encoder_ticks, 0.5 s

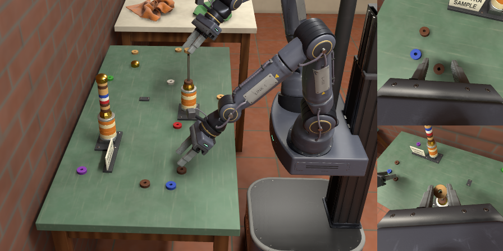R joints -20 13 19 97 -36 41 23, 497 7 1029, 63 36 -69, 49 -87 0, 29. L joints -1 13 -22 116 -26 6 7, 507 361 821, 65 9 -75, 13 -99 0, 51. Torso joints 343. Base. Camera 429 1582 1760, 4 -83 -56, -100 -4 0
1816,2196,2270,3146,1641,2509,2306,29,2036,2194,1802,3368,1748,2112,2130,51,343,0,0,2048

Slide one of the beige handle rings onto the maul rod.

1816,2198,2266,3157,1635,2497,2313,0,2036,2194,1802,3368,1748,2112,2130,51,343,0,0,2048
